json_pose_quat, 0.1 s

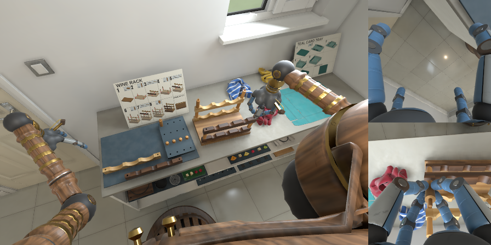R 509 -573 212, 0 0 -100, 74 67 0, 15, tips 0 -16 177, 18 0 177, 0 18 177, -17 0 177. L 638 479 125, 0 0 -100, 0 -100 0, 195, tips 0 110 179, 110 0 179, 0 -110 179, -110 0 179. Base. Head -18 56. Camera 104 -24 943, 53 -17 -83, -30 -95 0
{"right": {"position": [0.509, -0.573, 0.212], "rotation": [0.001, -0.404, -0.915, -0.002], "gripper": 0.015, "thumb": [0.000, -0.016, 0.177], "index": [0.018, 0.000, 0.177], "middle": [0.000, 0.018, 0.177], "ring": [-0.017, 0.000, 0.177]}, "left": {"position": [0.638, 0.479, 0.125], "rotation": [0.001, -1.000, 0.000, 0.001], "gripper": 0.195, "thumb": [0.000, 0.110, 0.179], "index": [0.110, 0.000, 0.179], "middle": [0.000, -0.110, 0.179], "ring": [-0.110, 0.000, 0.179]}, "base": [0.000, 0.000, 0.000], "head": [-0.307, 0.979]}

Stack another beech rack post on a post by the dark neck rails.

{"right": {"position": [0.508, -0.574, 0.206], "rotation": [0.000, -0.403, -0.915, -0.002], "gripper": 0.000, "thumb": [0.000, -0.003, 0.169], "index": [-0.001, 0.001, 0.166], "middle": [0.000, -0.001, 0.166], "ring": [-0.001, -0.002, 0.168]}}
